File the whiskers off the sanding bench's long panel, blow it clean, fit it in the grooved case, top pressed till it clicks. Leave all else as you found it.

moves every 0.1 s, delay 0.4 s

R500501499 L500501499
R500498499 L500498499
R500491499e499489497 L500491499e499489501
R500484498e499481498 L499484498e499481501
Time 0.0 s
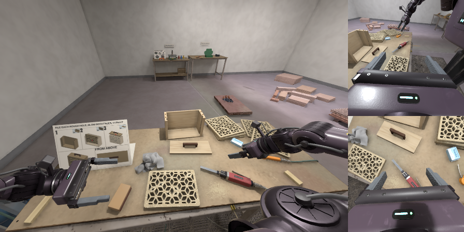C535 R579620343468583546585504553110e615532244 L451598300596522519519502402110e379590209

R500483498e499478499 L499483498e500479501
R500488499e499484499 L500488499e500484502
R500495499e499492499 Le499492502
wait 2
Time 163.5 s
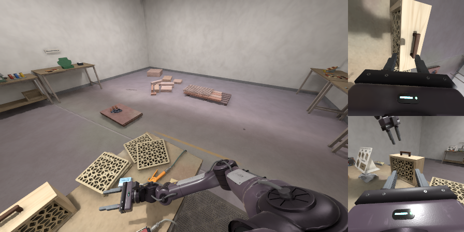C535 R421652302402495483484491598050e555615309 L348631274466591523422459548050e377557185

done
